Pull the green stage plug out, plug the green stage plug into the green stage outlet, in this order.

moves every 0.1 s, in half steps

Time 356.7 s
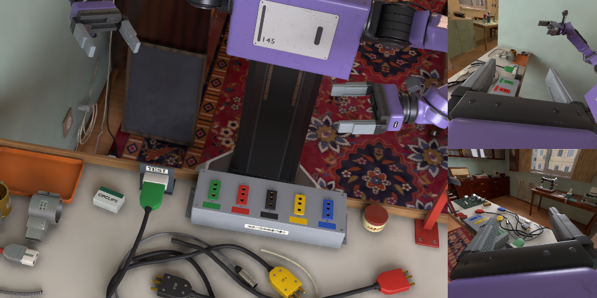C549 R466753538549507413416476451094e448788660 L582760513400507497496498600094e698764573

R500502500 L500502500
hold
R500504498500498506500
R502506496498498514500
R502510490496496524500
R502514486494492534500
R502518482492488544500
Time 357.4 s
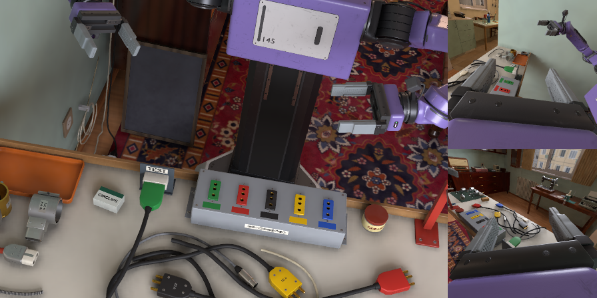C549 R467754537550511414420466450094e447787659 L583760513400507497496498600094e698764573

R504520478490484554500
R506524474488482564500e482468462
R506526472484476574500e482462458
R506530468481470582500
R506534466479464590500
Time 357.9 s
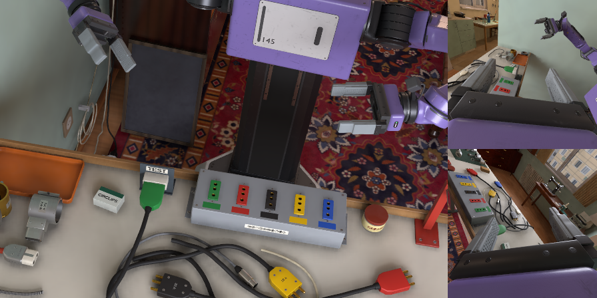C549 R468758531554525419453430447094e445781651 L583760513400507496496498600094e698764573

R506538462477458596500
R506540460473452600500
R508542458471442602500
R508544458471434604500
R510546458469426606500
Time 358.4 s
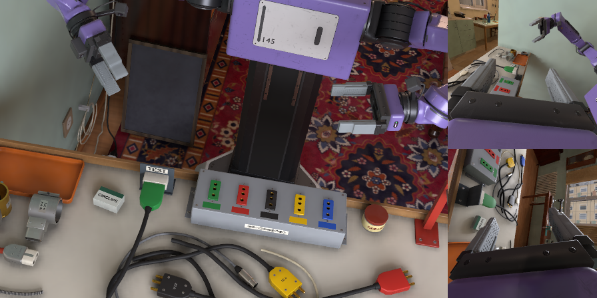C549 R469766523555549432529413461094e442775637 L583760513400507496496499600094e698764573

R510548456469418606500e501468410
R510550456467410604500e505474404
R512552456469402600500e511478400
R512552456469394596500e517480398
R514554456471388590500e523482396
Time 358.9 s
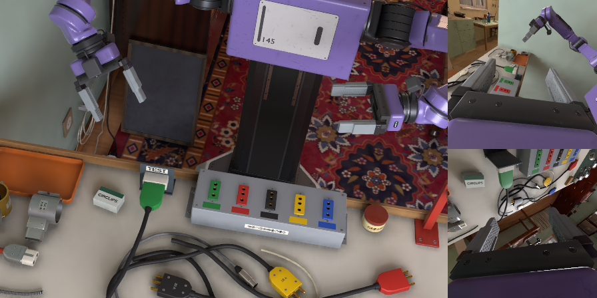C549 R471775515549570449585450513094e444770618 L582760513400507496496498600094e698764573

R516554458473384586500e527486400
R518554460475380578500e531492402
R518554462480378572500e537494406
R520554464482376566500e541498408
R522552466486376558500e547500410
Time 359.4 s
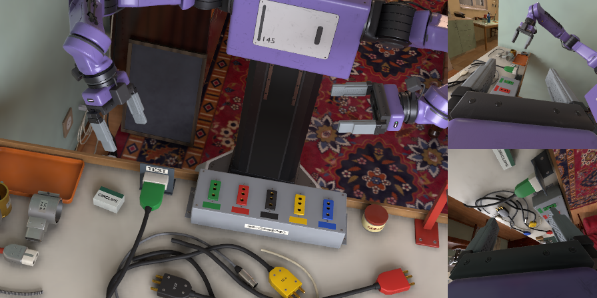C549 R475786506536589473547508588094e450769599 L583760513400507496496498600094e698764573

R524550470490376552500e549502416
R524550472494378544500e550504424
R524550476496382538500e550506428
R524548478498386532500e550508434
R524546480502392528500e552510440
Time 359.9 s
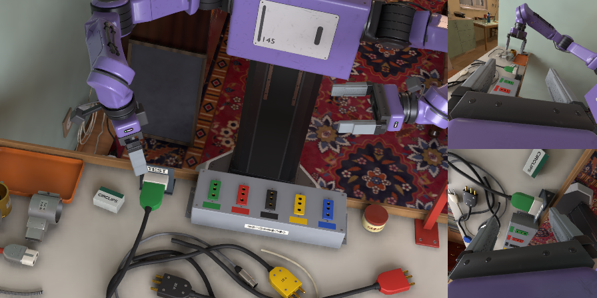C549 R480795501522597491467516593094e460771583 L583760513400507496496498600094e698764573

R524540482504398524500e552508444
R522538486506406518500
R522536488506416514500
R518532490506426510500
R516528492506436508500
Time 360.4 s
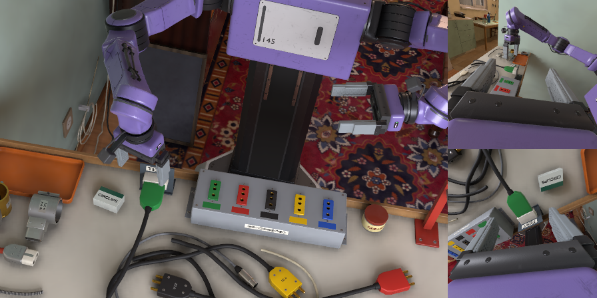C549 R485804497508599506411505545094e470774574 L583760513400507496496498600094e698764573

R514524494506446506500
R514520496506456506500
R510516496504468504500
R506512498502478502500
hold
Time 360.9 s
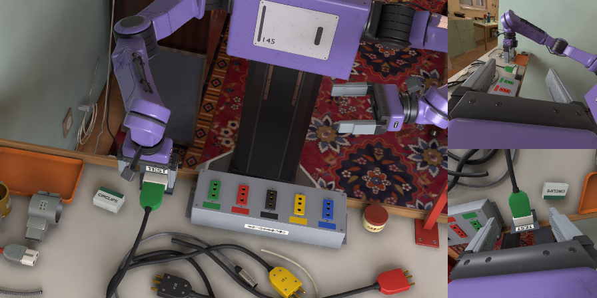C549 R487807496502599511401500517094e475775571 L583760513400507496496498600094e698764573

hold
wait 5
R500504500
hold
hold
R504524502512500498482
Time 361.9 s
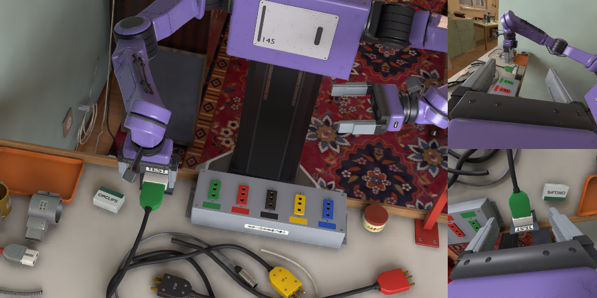C549 R487808496502599511401500514094e475775571 L583760513400507496496498600094e698764573

R508548504522500496500
R512570506532500496500e562498464
R512580508534500496500e572498462
R508578510526500496500e554502472
R504570510516500498500
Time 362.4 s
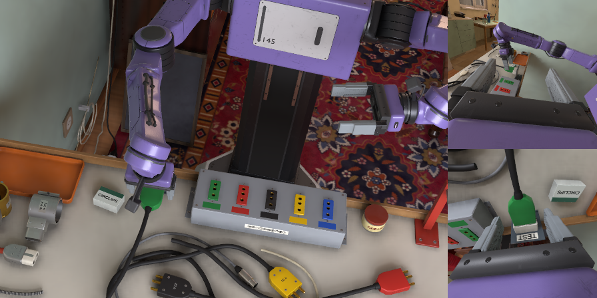C549 R489820497504595530401500514076e485776565 L583760513400507496496498600094e698764573

R502556510
R500544508
R500528504
hold
hold
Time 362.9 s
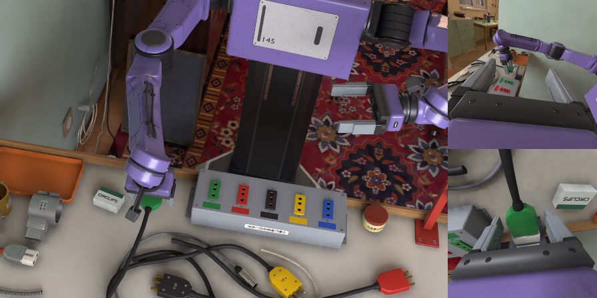C549 R489828499504594533401500514076e485779565 L582760513400507497496498600094e698764573

hold
hold
R498502500500500500460
R498502500498498500460
R500502500498498500460
R500502500498498500490
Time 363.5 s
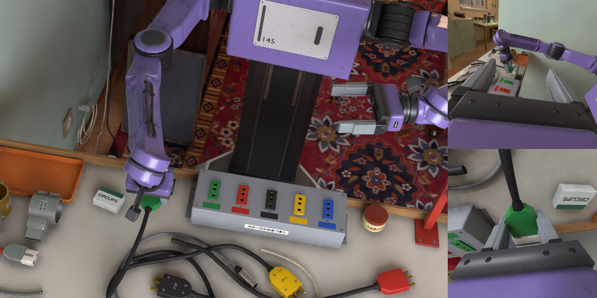C549 R489828499504595532401500514049e485779565 L583760513400507497496498600094e698764573

R500502500500500498490
R500502500500500498490
R500502496
R498502492498500500500
R498502488496500500500
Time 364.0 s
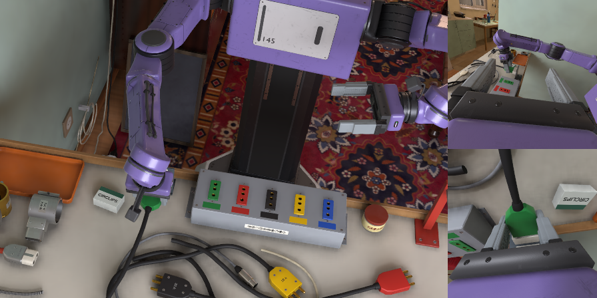C549 R489828499504594532401500514049e486779565 L583760513400507496496499600094e698764573

R496500482
R496500478494500500500
R494500474
R494500472494500500500
R494500470492500500500 L496506492
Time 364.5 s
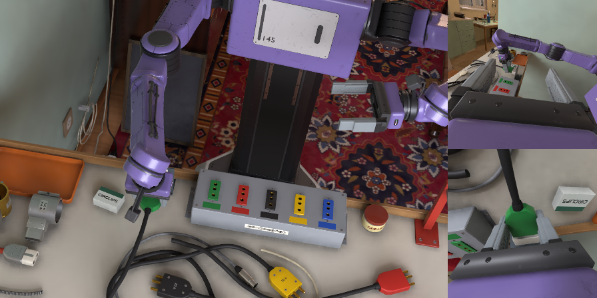C549 R489828497504595531401500514049e490779563 L583760514400507496496499600094e698764573

R494498470490500500500
R496496476486500502500 L498504498
R496492480482500504500
R496488484478500504500
R498490488
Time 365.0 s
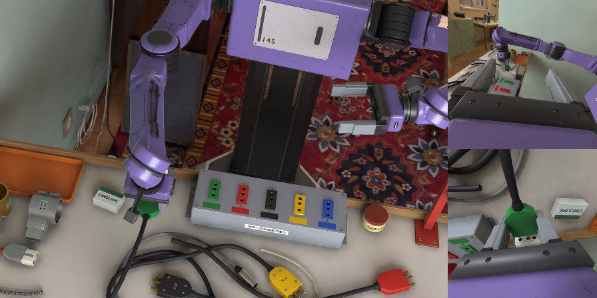C549 R488827492503598521401500513049e488778564 L583760513400507496496499600094e698764573

R500494492490500500500
hold
R500500498
hold
hold
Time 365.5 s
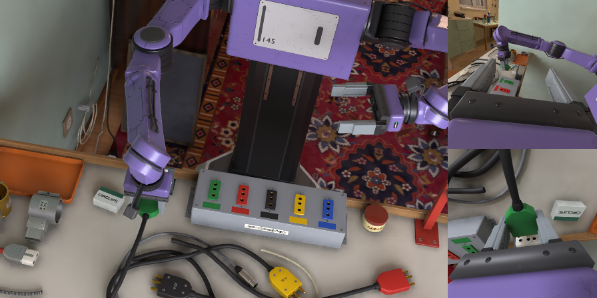C549 R488826491503598517401500513049e485777565 L583760513400507497496498600094e698764573

hold
hold
hold
hold
hold
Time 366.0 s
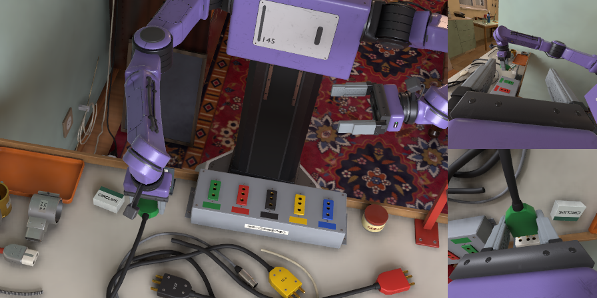C549 R488826491503598517401500513049e485777565 L582760513400507497496498600094e698764573

hold
hold
Re502510498
hold
Re506522498 Le500498500
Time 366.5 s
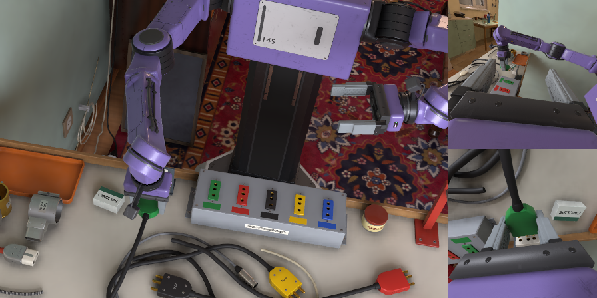C549 R488826491503599517401501513049e485779565 L583760513400507497496498600094e698764573

R500500500
R500486500494506502500e488512506
R500466498488514504500
R500454500480524506500
R500452502474530508500
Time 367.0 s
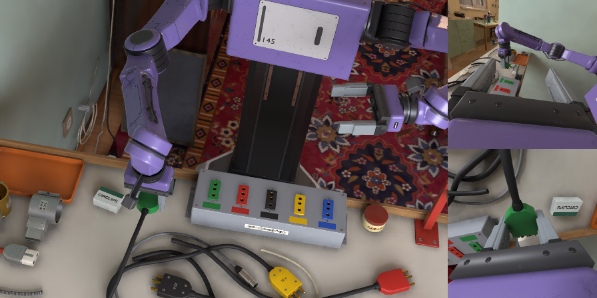C549 R488820490502600509402500522049e481781567 L583760513400507497496498600094e698764573

R504458506470534508500
R506464508468536510500
R510466508468538512500
R512468510470538514500e458490532
R518470512470538516500e468490526
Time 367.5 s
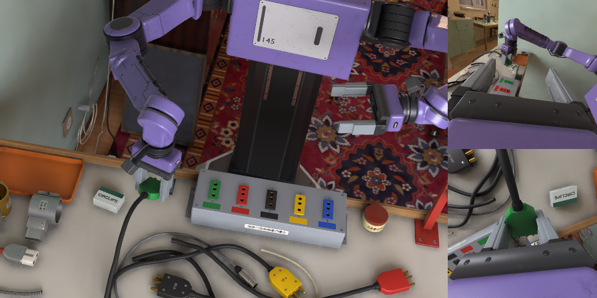C549 R490813492493599488411500547049e468780575 L582760513400507497496498600094e698764573

R520472512472536518500e476488522
R522472514472536520500e484484514
R524474514474536520500e492476508
R528478516476536522500e500472500
R530480516476538524500e506468496
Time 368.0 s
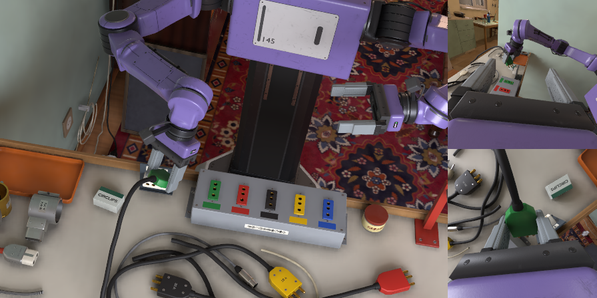C549 R494808494477594474425500566049e465778578 L582760513400507497496498600094e698764573

R534482516478538526500e516462488
R536484516478538526500e524460482
R538486516480538528500e534458474
R538488516482538528500
R540490516484538530500
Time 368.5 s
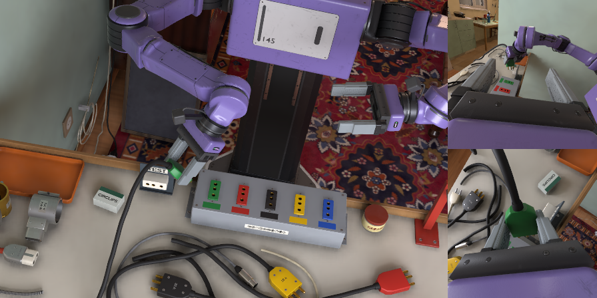C549 R502804498450581470448499585049e470771575 L582760513400507497496499600094e698764573

R542492516484538530500
R542494516486538532500e576440464
R542496514488536532500e586442465
R542498514490536532500e600440467
R542500512492538532500e614438471
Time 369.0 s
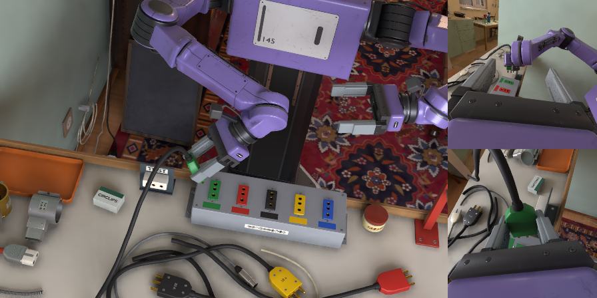C549 R511803501427565479472499596049e485760568 L582760513400507496496498600094e698764573

R542502512492538534500e624446475
R540502510494538534500
R538504508496536534500
R536506508498536534500
R532510506498534532500
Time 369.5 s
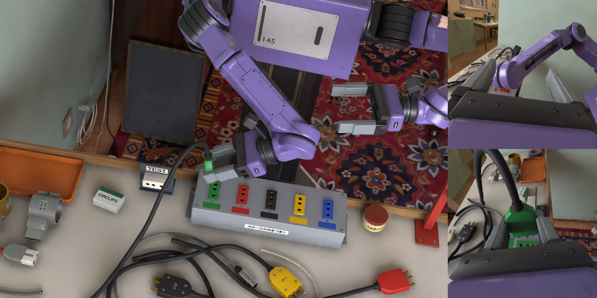C549 R518804504411545500499498600049e512753563 L583760513400507496496498600094e698764573

R530512504500530528500
R526516502500524522500
R522522502500518516500
R516520502
hold
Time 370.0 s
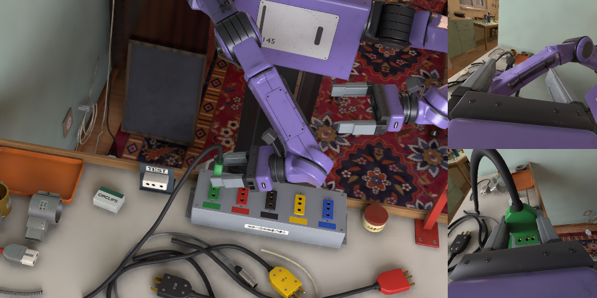C549 R523807504406533513514499599049e532761563 L583760513400507496496498600094e698764573

R502506500
hold
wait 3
R498506500500500502500
R496510498
R496510498
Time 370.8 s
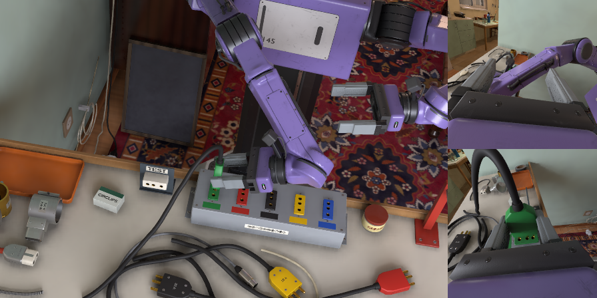C549 R523808504406532513514499599049e533762563 L583760513400507496496498600094e698764573

R496510498
R498508500
R500508500
R500510500
R500514500
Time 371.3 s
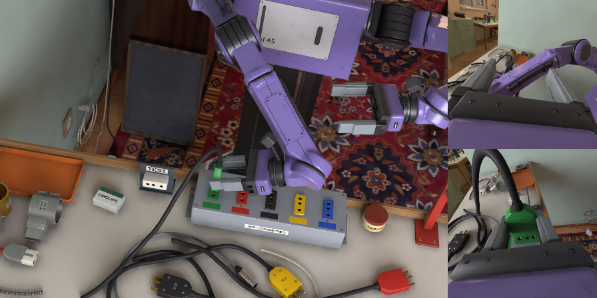C549 R522810504406532513514499599049e533763563 L583760513400507496496498600094e698764573

R500516500
R500518500
R500520500
R500524502
R500526502500500498500
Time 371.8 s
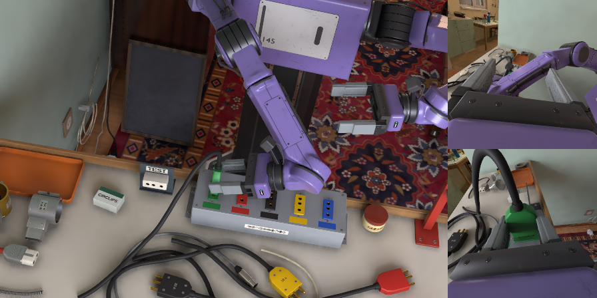C549 R522813504406531513514500599049e533766562 L583760513400507497496498600094e698764573

R500528502
R500532500502500496500
R500534500
R500538500
R500540500502498494500
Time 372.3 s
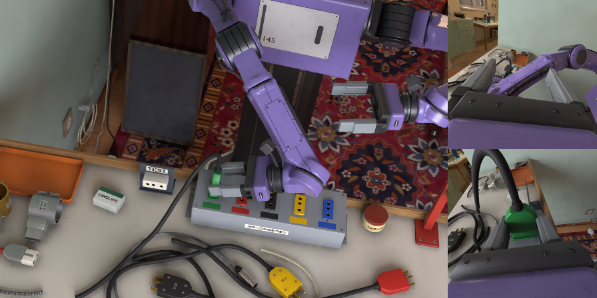C549 R522815504406531514514500599049e533768562 L583760514400507496496499600094e698764573

R500540500
R500532500
R502524502502500496500
R502514502
R502504502502500498500
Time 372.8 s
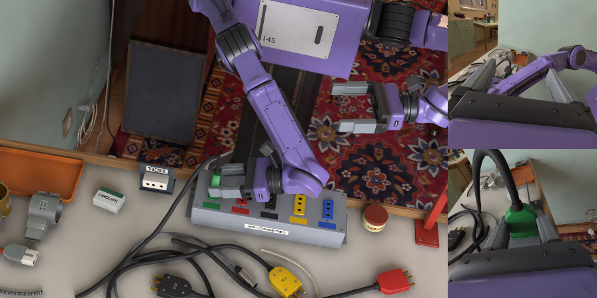C549 R522816504406531513514500599049e533769562 L583760514400507496496499600094e698764573

R502498502
R502496502e492486500
hold
hold
R502494502500500500500
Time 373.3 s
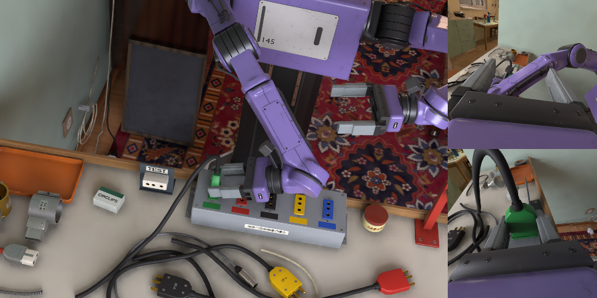C549 R522816504406532513514500599049e532768562 L582760513400507497496498600094e698764573

hold
hold
R502496502500500500527 L506502504
L512500504
R508500500500500494500 L522500504
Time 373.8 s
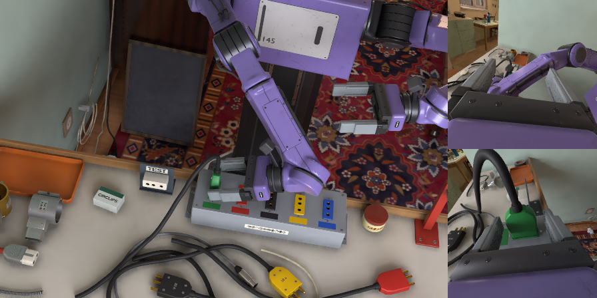C549 R522815504406532513514500599076e532767562 L583760513400507496496498600094e698764573

R514502496498500486500 L530500500
R524500494496500474500 L538502498
R532496494494500466500 L546500500
R538490496494500460500 L550498502
R542484494492500458500 L550498502
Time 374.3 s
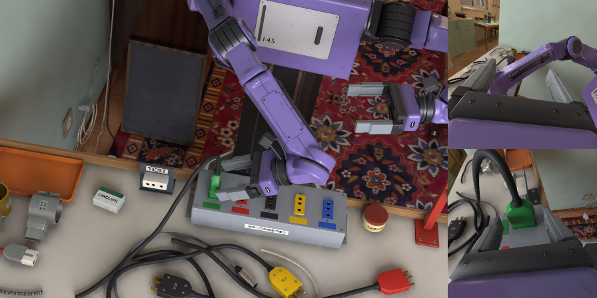C549 R527815503413548512514500599076e529764562 L591760514400507496496498600094e701769578

R546474492492500456500 L546498500
R546464490492500456500 L540500500
R544450492494500460500e478460510 L532500500
R540438494494500466500e486460512 L522502502
R530434496496500476500e498464512 L512502500
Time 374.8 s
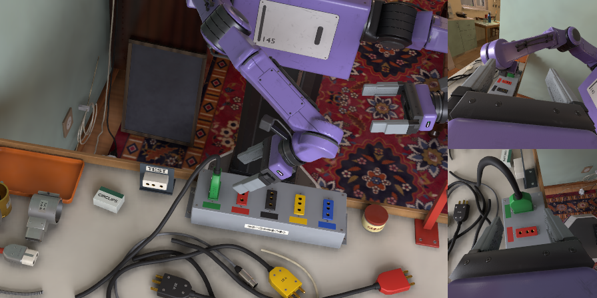C549 R537806502431572510514500599076e525756563 L599759514400507496496498600094e703773582

R520438496498500486500
R512458498
R504480500500500498500 L500502500
R500496500
hold
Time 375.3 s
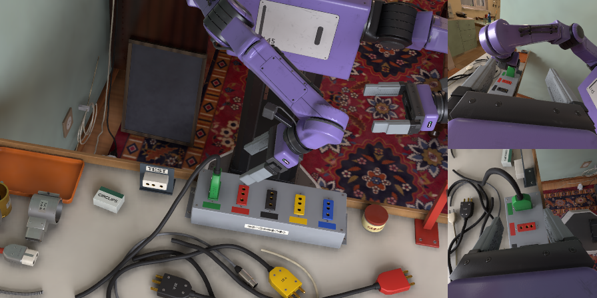C549 R540797501436576509514500599076e526753565 L600759514400507496496498600094e703774582

hold
hold
hold
hold
L500504500
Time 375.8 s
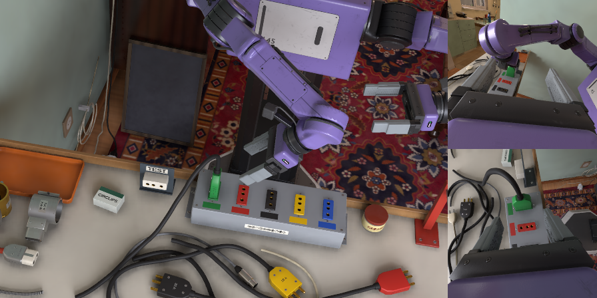C549 R540797501436576509514500599076e526753565 L600759514400507496496498600094e703774582

hold
hold
hold
hold
hold
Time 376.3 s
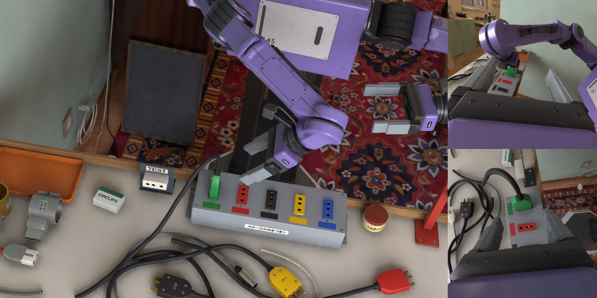C549 R539797501436576509514500599076e526753565 L600759514400507496496498600094e703774582

done
